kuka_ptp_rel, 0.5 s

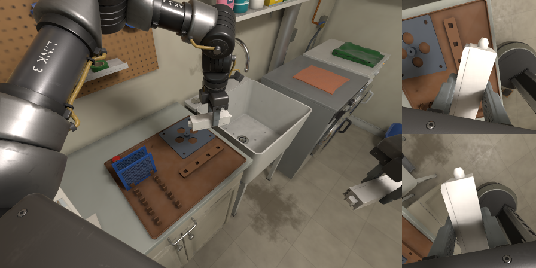R joints 122 34 -116 118 -72 20 40, 470 -240 1200, 0 0 -100, -74 -67 0, 35. L joints 118 18 -126 91 -63 26 -69, 575 196 1167, 0 0 -100, -76 -65 0, 35. Torso joints 887. Base. Head 25 46. Camera 124 34 1584, 63 29 -72, 42 -91 0

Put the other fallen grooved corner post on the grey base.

R: PTP_REL {A1 0.00, A2 -0.08, A3 0.02, A4 -0.02, A5 -0.01, A6 0.02, A7 0.05}
R: GRIP(23.5)
L: PTP_REL {A1 -0.74, A2 -0.71, A3 -0.27, A4 -3.65, A5 -0.70, A6 1.36, A7 -37.66}
L: GRIP(24.3)
